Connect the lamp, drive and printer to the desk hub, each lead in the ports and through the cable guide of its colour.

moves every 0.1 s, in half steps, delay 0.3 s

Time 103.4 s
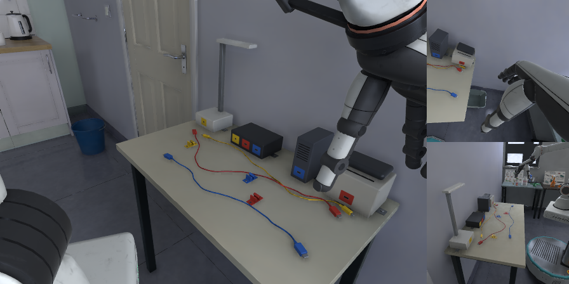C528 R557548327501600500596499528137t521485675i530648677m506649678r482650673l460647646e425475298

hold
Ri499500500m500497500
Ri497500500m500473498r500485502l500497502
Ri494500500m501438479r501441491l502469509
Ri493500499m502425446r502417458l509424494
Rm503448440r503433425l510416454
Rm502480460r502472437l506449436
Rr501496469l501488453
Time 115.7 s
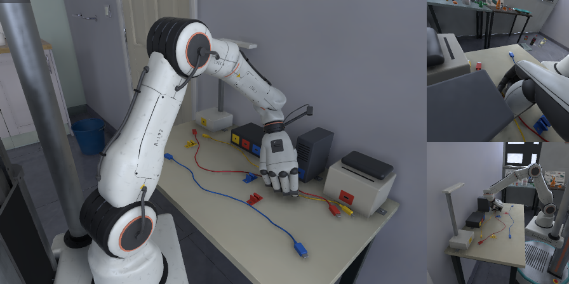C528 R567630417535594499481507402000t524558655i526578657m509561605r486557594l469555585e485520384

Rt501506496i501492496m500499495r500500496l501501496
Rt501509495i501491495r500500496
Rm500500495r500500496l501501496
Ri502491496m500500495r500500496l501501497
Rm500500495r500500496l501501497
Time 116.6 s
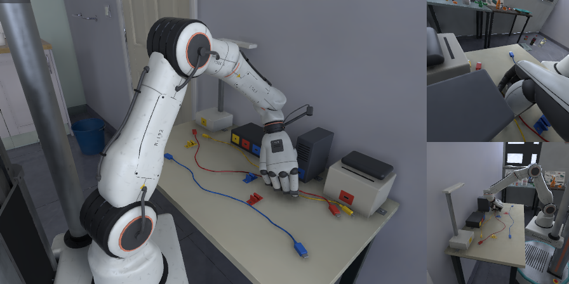C528 R566630417535594499480507402000t525559655i527577657m509561596r486557586l470557578e485520384

R500492497498500501500r499501497l500501497
R496484495494500502500m500502498r499502498
R483478488491496502500t501507496i501493496m500502498
R466478479491492502500i501494497r500502499
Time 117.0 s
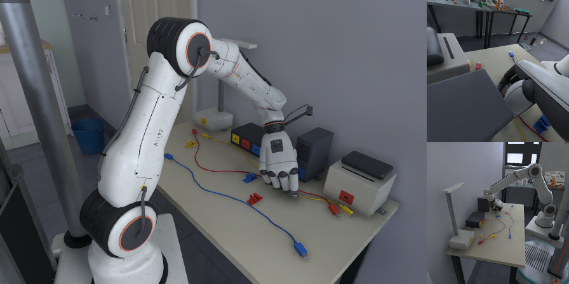C528 R566630417535594499480506402000t525559655i527577657m509562591r486558581l469559574e485520384

R452484471494490499500t500506497r500502499
R447492468497488500500
R445496465500488500500t501508496i501493496
R445496465500488500500i501492496
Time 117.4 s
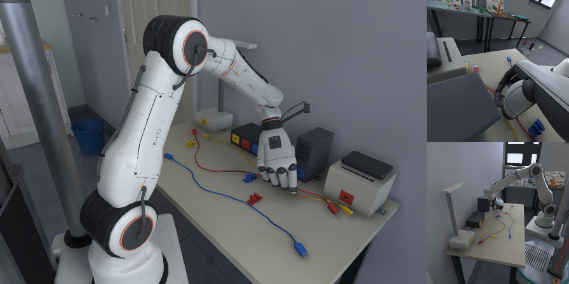C528 R562626414533594495484501401000t525559655i527577657m509564589r486560580l469559572e480517381

R444496467498490501500t501509495
R447498468498490501500
R459498474498492501500
R472498481500494503500
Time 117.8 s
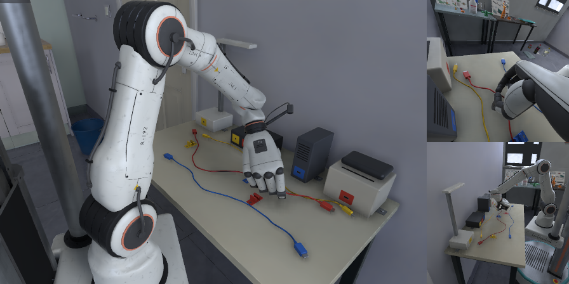C528 R550626407535594498494500400000t525559655i527577657m509564589r486561579l469559572e470511372

R487498493
Rt501507496i501493496
hold
Rt500504498i500496498
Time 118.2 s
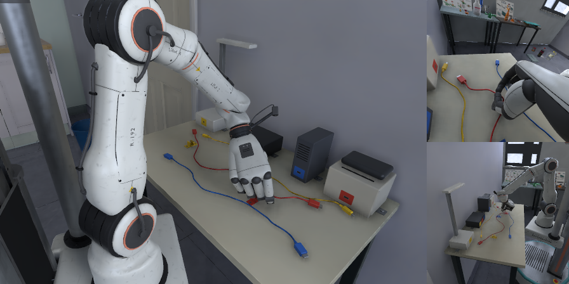C528 R542625403534594500499500400000t525559655i526577657m509564589r486561579l469559572e466510366

R499500496i501496498m500500501r500500501l500500501
R494498489500502500500m500500502
R490496480
R484494469500504500500r500500501l501499501
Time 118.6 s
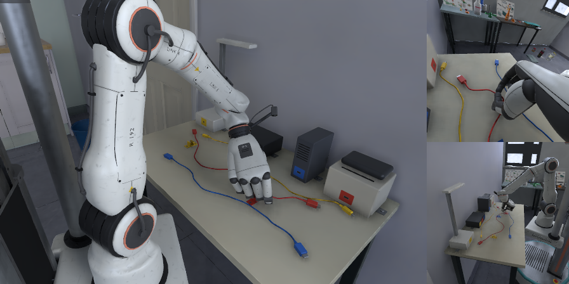C528 R542625402534594500500500400000t524558655i526577657m509564589r486561579l469559572e465510366

R479494463500504500500m500499501
R481494469500504500500
R486496475
hold
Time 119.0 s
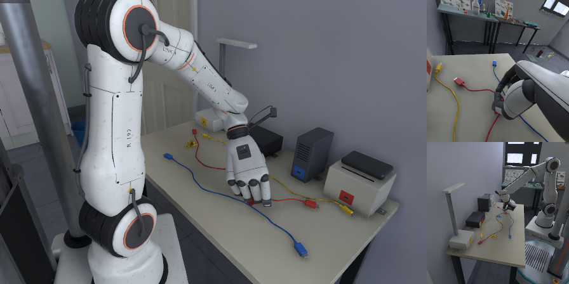C528 R540625399534594499498500400000t525558655i526577657m509564590r486561581l469559573e463509363

R498500494
hold
hold
hold
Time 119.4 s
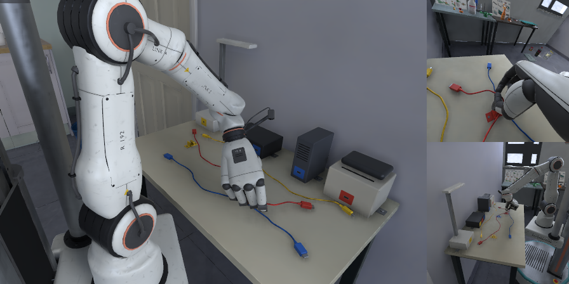C528 R537624394534594499496500400000t525558655i526577657m509563591r486561581l469558574e460508359

Rt500500498i500500498m500500503r499499502l501499502
Rt500491499i499507499m500500506r500498506l500499505
Rt500485500i498512500m499499512r500497510l501498509
Ri499511500
Ri499506500m500500507r500499506l501499505
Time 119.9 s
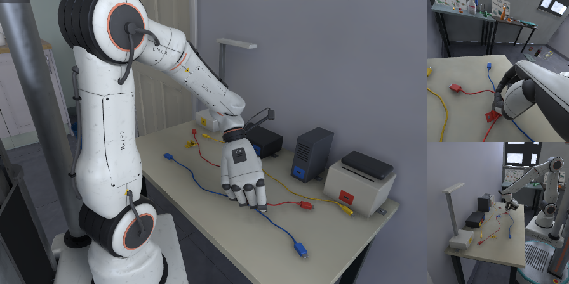C528 R537624394534594499496500400000t525558654i526578656m509563593r486560583l469558575e461508359

Rm500500503
Rt500499500
hold
hold
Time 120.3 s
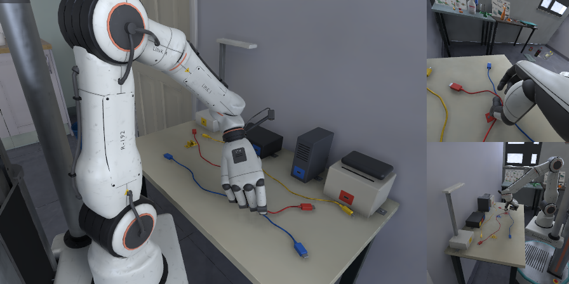C528 R537624394534594499496500400011t524544655i525590656m509562604r486557592l470556583e461508359

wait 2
R512498499
R527498502502500499500
R551498503503500500500
R573496506504500502500
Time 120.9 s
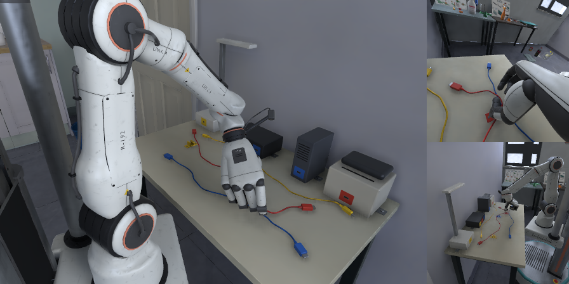C528 R537624394534594499496500400012t524543655i525591656m509562605r486557594l470556584e461508359

R595498507505500504500
R603500508505498504500
R593504509506498501500
R572508507504498499500
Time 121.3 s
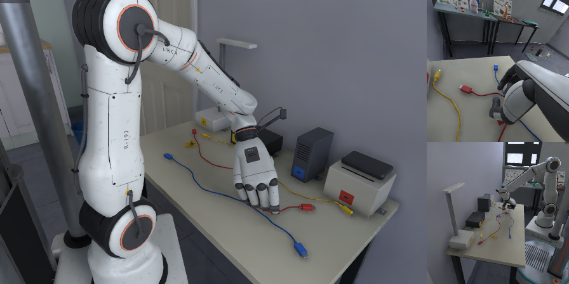C528 R549624395532595501496502400012t524543655i525591656m509562605r486557594l470556584e468510365

R540516502
R513524500
R499524498
R497520500
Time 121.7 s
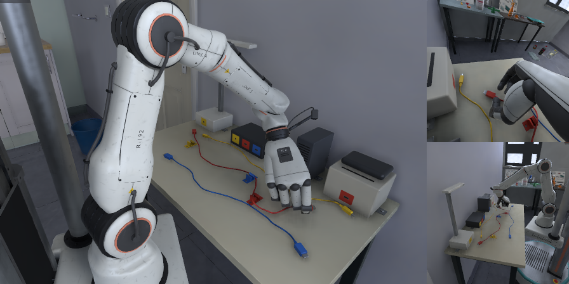C528 R566625397530595504497505400012t524543655i525591656m509562605r486557594l470556584e476512369

R499510498
R499502498
hold
hold
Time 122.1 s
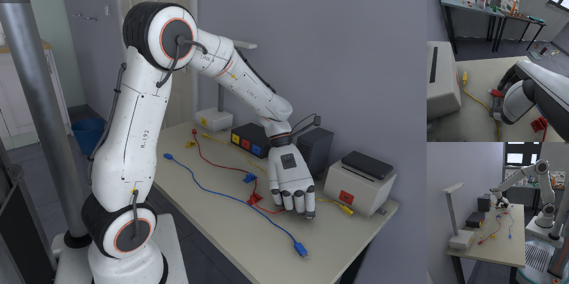C528 R568630397531595504497505400012t524543655i525591656m509562605r486557594l470556584e478513372

Rt500506500i500496501
hold
Ri500496501
Rt500502500i501496501
Rt500502500i501495500
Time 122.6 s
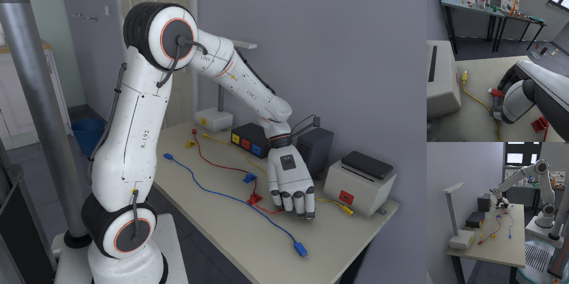C528 R568630397531595504497505400008t524546655i525588656m509562605r486557594l470556584e478513372

Rt500498500i500499500
Rt500501498i500498498m500500499r500500499l500500499
Rt500505497i500495497m500500495r500500496l500500496
Rt501507497i501494497l501501496
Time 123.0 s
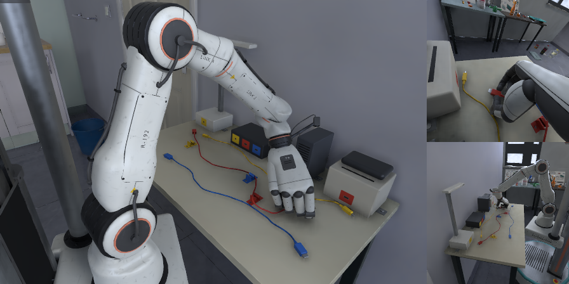C528 R568630397531595504497505400004t524548655i526585657m509562605r486557594l470556584e478513372

Rt501505498i501496499m500500495r500500496l501501496
Rt500503499m500500496r500500496l501501496
Rt500502500i500498500m500500496r500501496
Rm500500496r500501496l500501497
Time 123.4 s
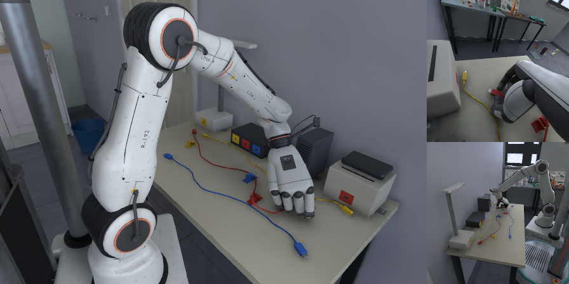C528 R568631397531595504497505400003t525549653i526584655m509562600r486557589l470557580e479513372

Rm500500496r500501496l500501497
Ri500497499m500501496l500501497
R499496498r499502498
R499486498t501503499m500501498
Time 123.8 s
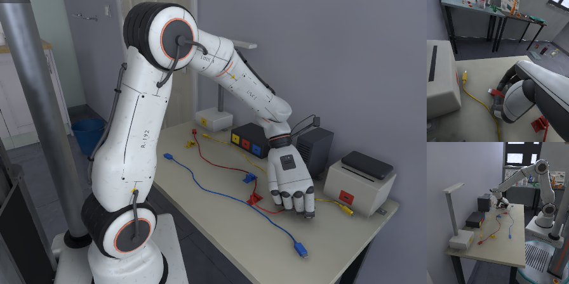C528 R568631397531595504497505400003t524549654i526584656m509562594r486558584l470558576e478513372

R502472496500494500500r499502499
R507462489500486500500
R517462479500472500500
R528472471501456502500t500504499i500496499
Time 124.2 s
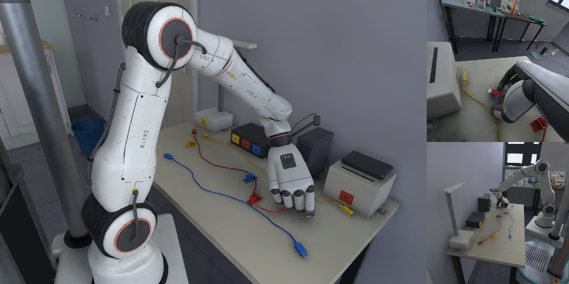C528 R568628397531595504499505400004t525549654i525584656m509563591r486560582l469558574e477513370

R533484467501446502500
R536490465502442499500t500505498i501495498m500501499r500501499
R533494467500446497500r500501498l500501499
R528498471500454497500t501506497i501494497
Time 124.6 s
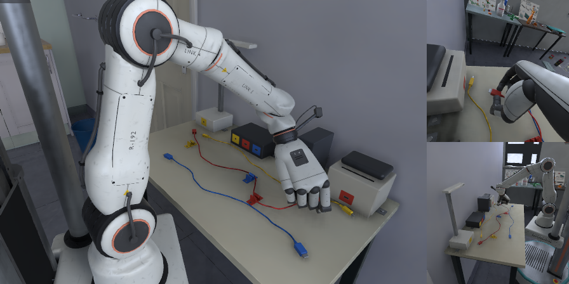C528 R574622392527595514528506404004t525549654i525584657m509563591r485560582l469558574e469510362

R521502478500466497500t501507497i501493497m500500499
R512502486499478498500i501492496
R507500492499488498500
Rl500500499
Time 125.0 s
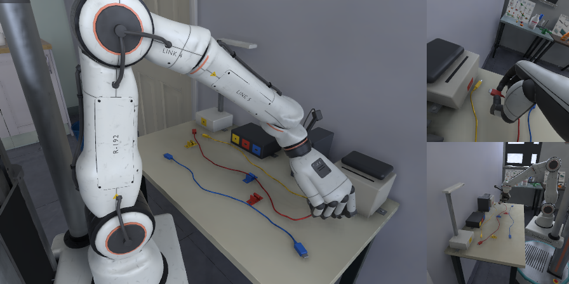C528 R580622387521595523560506420003t525549654i525584656m509564590r486561580l469559573e463508355

Rt501506498i501494497
Rt500503499i500496498m500500499r500501499
Ri500497499m500500501l501500501
Rr500500501
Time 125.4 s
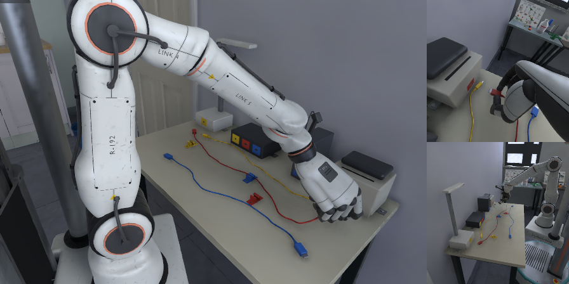C528 R581622386520595523564505423003t525549654i525583656m509564589r486561580l468559572e462508355

Rt500503499r500499501
Rm500500501r500499501l501499501
hold
hold
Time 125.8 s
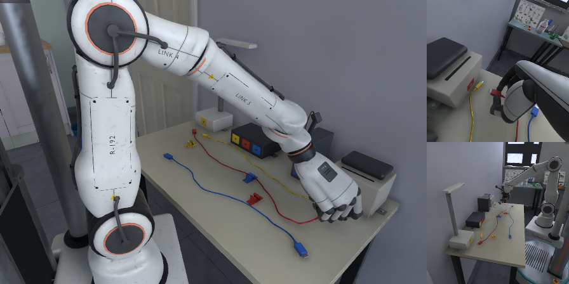C528 R581622386521595523564505423004t525549654i525584657m509564590r486561580l469559573e462508355

hold
hold
R500500500
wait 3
R506500505t500505498i501494497
R515504513t501507498i502493497
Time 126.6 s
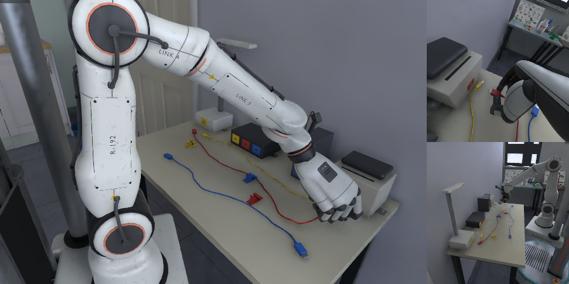C528 R581622386521595523564505423004t525549654i525584657m509564591r486560581l469558573e463508355

R530508525499500498500m500500499r500500499
R541510534496500498500i501493497l500501499
R541508534r499501498
R530504525t501508497i501492496m500500499
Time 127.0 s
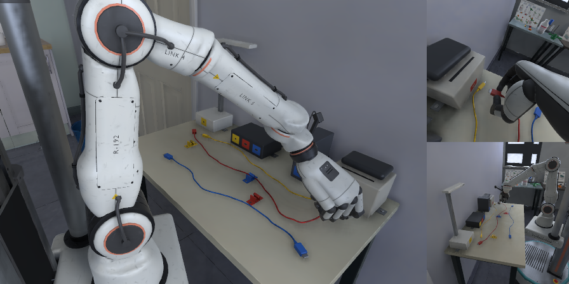C528 R583623388521595523564505423003t525549654i526583657m509564591r486560581l469558573e465508356

R518500514t501509496i502490495
R512498509t501508497i502491496
R508498507t500507497i501493496
R506496505
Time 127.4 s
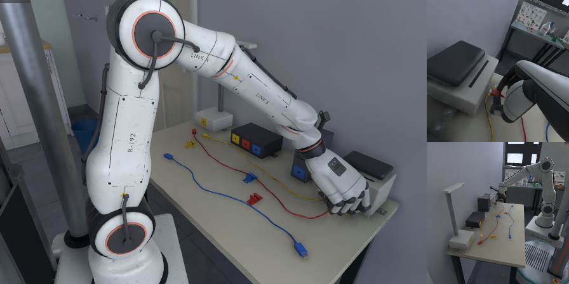C528 R591624395521595521564503423003t525549654i526583656m509564589r485561580l468559572e475511362

Rt501507497i501492496
Rt502509497i502490495
Rt502510496i502488494
Rt503512495i503487493
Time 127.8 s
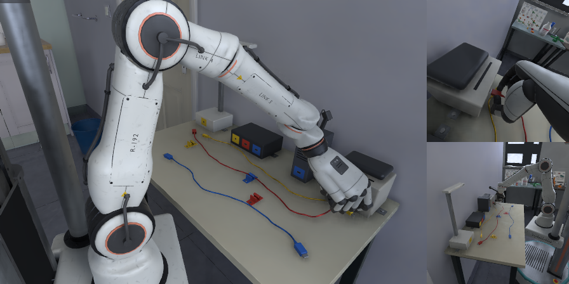C528 R593624396521595521564503423003t524550654i525584656m509564589r485561580l468559572e476511363

Rt503515494i503485492
Ri503484492
hold
R502500503
R502500503500502500500
R504500505
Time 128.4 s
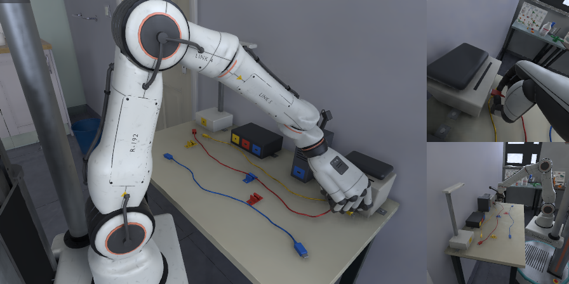C528 R593624396521595522564503423003t524550654i525583656m509564589r485561580l468559572e476511363

R503500508500502500500
R506500508500502500500
R506500508
R507500509500500500500
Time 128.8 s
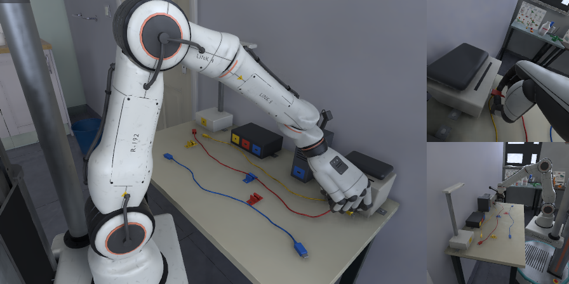C528 R593624396522595521562503422003t524550654i525583656m509564589r485561580l468559572e476511363

R509498511500502500500
R509498511
R506500508
hold
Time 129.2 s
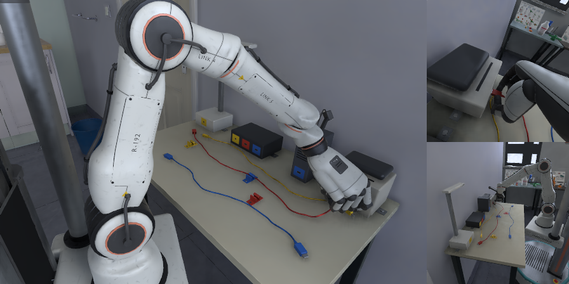C528 R594624397523595521561503421003t523550654i525584657m509564589r485561580l468559572e478512364

R505500506
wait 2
R501500502t503508497i502491496
R497500500t501500500i500499500
Rt500499500i500501500
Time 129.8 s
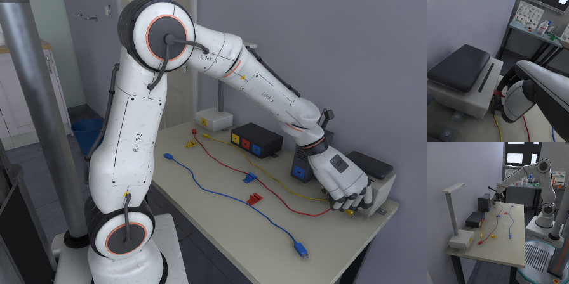C528 R594624397523595521560503420003t523550654i525584657m509564589r485561580l468559572e478512364

Rt500498500i500502500
Rt500498500i500502500
Rt500497500i500502500
Rt500496500i499504499m500499506r500497504l501497503
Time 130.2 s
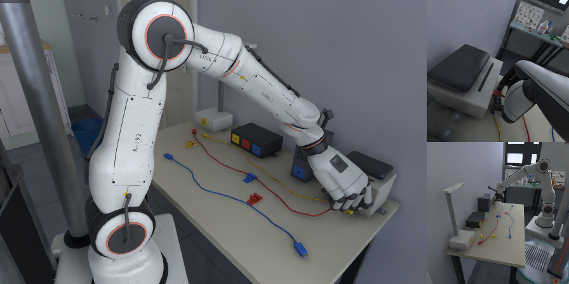C528 R594624397523595521561503421004t523549654i525585657m509564589r485561580l468559572e478512364

Rt501497500m500499508r501496505l500498504
Rm500500508r501497509l501498508
R498496497t501499500m500500508r500499507l501500505
R498486497m500499507r500500506l501500503
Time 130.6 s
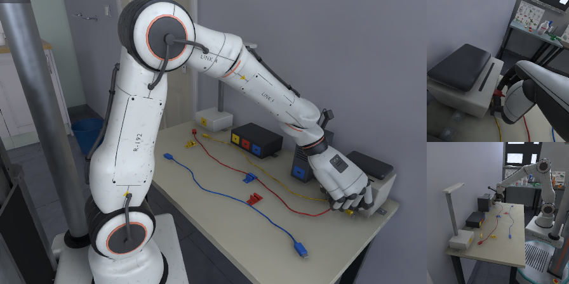C528 R594625398522595521561503421010t523545654i525589656m509563593r485559582l469557574e478512364

R493476498500502500500t500499500m500499505r500500503l500500502
R478468507500508500500m500500503r500500503l500500502
R456470522500518500500r500500503l500500502
R431482541499532498500i500499500l501500502
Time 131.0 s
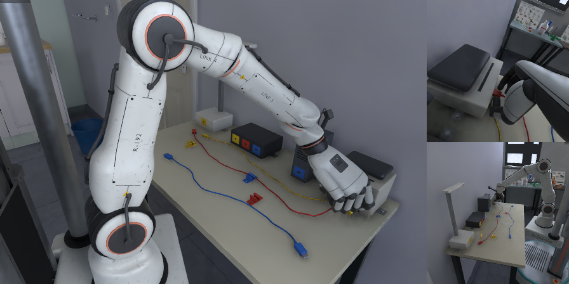C528 R594623397522595521561503421012t524543654i525591656m509562603r486557591l469557580e476511363

R409498559499542498500
R396508571499548498500l501499501
R389508576499552498500l500499501
R389508576500552500500l500499501
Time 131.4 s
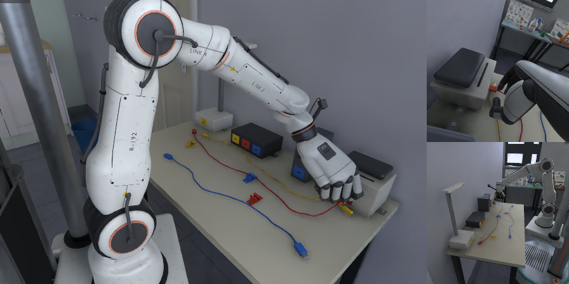C528 R582618403527595516546502411012t524543654i525591656m509562605r486557594l469557583e473511366

R389510576498552501500
R391510575500552503500
R393510574501552502500
R396510571500550500500
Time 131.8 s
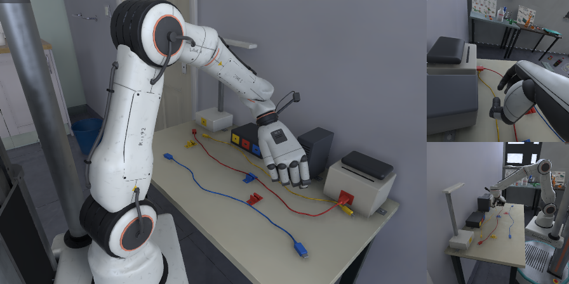C528 R559619419534594504509501400012t524543654i525590656m509562605r486557594l469555584e474514378

R400510567498548501500
R416508555500540503500
R436506542501530502500
R457502529501520502500
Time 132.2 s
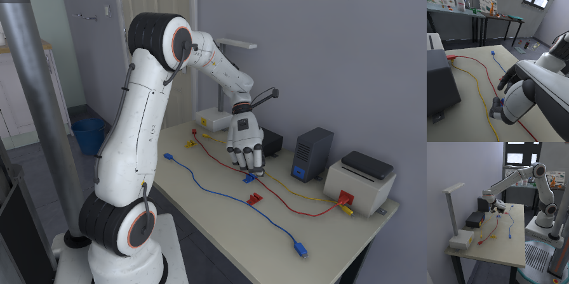C528 R537621434534594490471500404012t524543654i525590656m509562605r486557594l469555584e476521393

R474502518502512503500
R486500508502506503500
hold
hold
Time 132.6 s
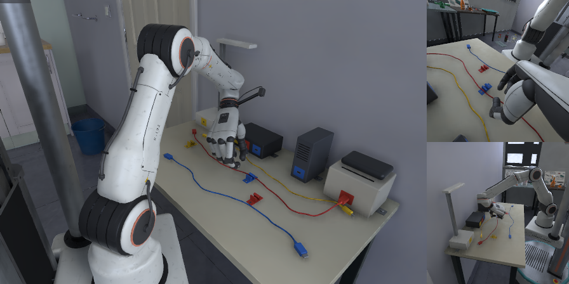C528 R525622442531593483453500412012t524543654i525590656m509562605r486557594l469555584e476524398

hold
hold
R505502494500504500500
R514506489500510500500t501504499i501496499m500500499r500500498l501500499
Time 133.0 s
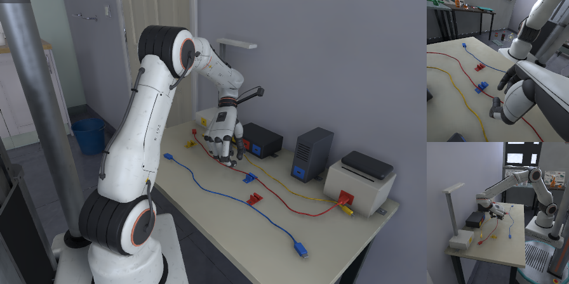C528 R523622443530594483451500413012t524543654i525590656m509562605r486557594l469555584e477525399

R527512479500518500500t500502500i500498500m500500501r500500499l501500500
R534516476502522499500t500503499i500498499m499500500
R528522481502518499500t501507498i501494498m500500496r500501497l500501497
R516526488500510500500t500499500i500499500m500500501r500500501l500500501
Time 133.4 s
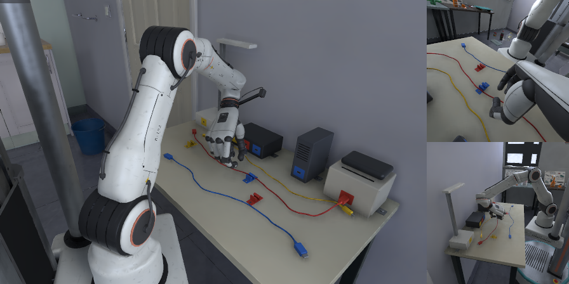C528 R525624442529594481447500416009t524545654i525588656m509562604r486557593l470555584e479526399

R507526492500504500500t500502500i500497500m500500499r500500499l500500499
R502520496t499497502i499503502m500500503r500500502l500500502
R499512498l500500501
hold
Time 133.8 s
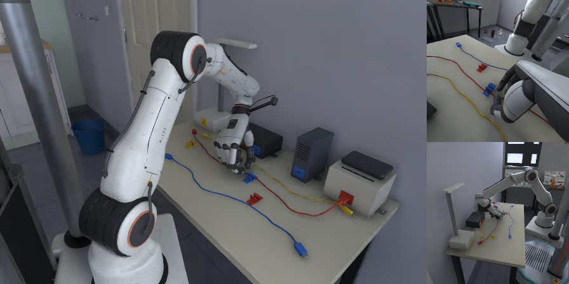C528 R530629438526594478437500422005t525548653i525586655m509561604r486557593l470556583e483528400

Rt500497502
Rt499497502
Rt499501501i500499501
Rt499504501i500496501
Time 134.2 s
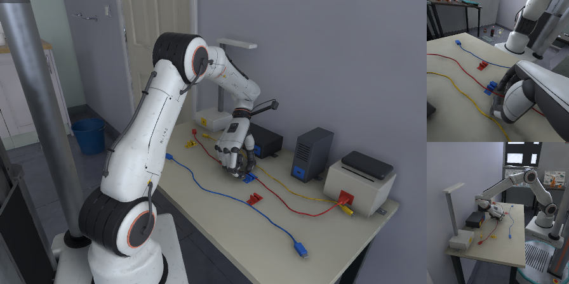C528 R531631438527594479437500422005t525548654i525586656m509561605r486557594l470556584e484528400

hold
Ri500496501
Rt499503500i500495500
hold
Ri500495500
Rt499503501i500496501
